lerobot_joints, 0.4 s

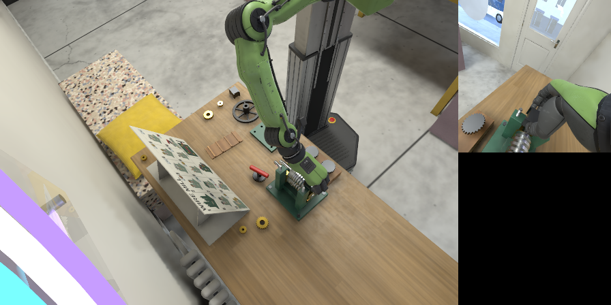R joints -50 105 90 16 101, 441 -456 189, -2 16 -99, 97 23 1, 25, tips 15 26 124, 21 67 125, 4 66 125, -13 66 122. Torso joints 861. Base. Camera 709 -790 1071, -48 15 -86, 48 87 -11
{"j1.pos": -49.7, "j2.pos": 105.4, "j3.pos": 90.1, "j4.pos": 15.9, "j5.pos": 100.5, "grip.pos": 26, "thumb_x.pos": 15.4, "thumb_y.pos": 26.1, "thumb_z.pos": 123.8, "index_x.pos": 21.4, "index_y.pos": 66.6, "index_z.pos": 125.0, "middle_x.pos": 4.1, "middle_y.pos": 66.4, "middle_z.pos": 125.2, "ring_x.pos": -12.7, "ring_y.pos": 65.8, "ring_z.pos": 121.6, "t1.pos": 861.2, "forward.pos": 0.0, "left.pos": 0.0, "turn_left.pos": 0.0}

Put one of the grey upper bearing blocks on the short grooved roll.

{"j1.pos": -49.7, "j2.pos": 105.5, "j3.pos": 90.2, "j4.pos": 15.8, "j5.pos": 100.7, "grip.pos": 11, "thumb_x.pos": 16.3, "thumb_y.pos": 48.1, "thumb_z.pos": 116.8, "index_x.pos": 20.1, "index_y.pos": 54.7, "index_z.pos": 121.1, "middle_x.pos": 4.7, "middle_y.pos": 59.5, "middle_z.pos": 122.8, "ring_x.pos": -11.8, "ring_y.pos": 62.8, "ring_z.pos": 120.6, "t1.pos": 853.4, "forward.pos": 0.1, "left.pos": 0.0, "turn_left.pos": 0.0}
